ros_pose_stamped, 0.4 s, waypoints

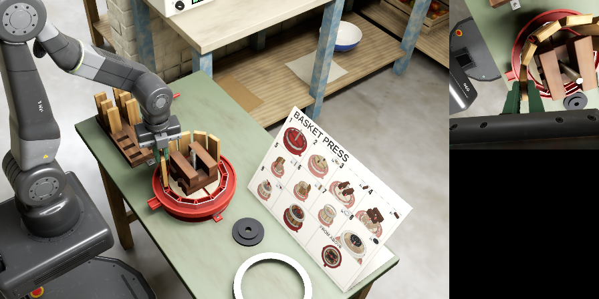R 367 -62 200, 0 0 -100, 96 -26 0, 11. Base. Camera -5 -865 1210, 39 54 -75, 82 -58 1
pose: {position: {x: 0.3673, y: -0.0621, z: 0.2003}, orientation: {x: 0.794, y: 0.607, z: 0.001, w: 0.000}}
gripper: {position: 0.0109}
base: {forward: 0.0000, left: 0.0000, turn_left: 0.000}

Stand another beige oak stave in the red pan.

pose: {position: {x: 0.3666, y: -0.0614, z: 0.1866}, orientation: {x: 0.795, y: 0.607, z: 0.000, w: 0.000}}
gripper: {position: 0.0000}
base: {forward: 0.0000, left: -0.0001, turn_left: 0.000}
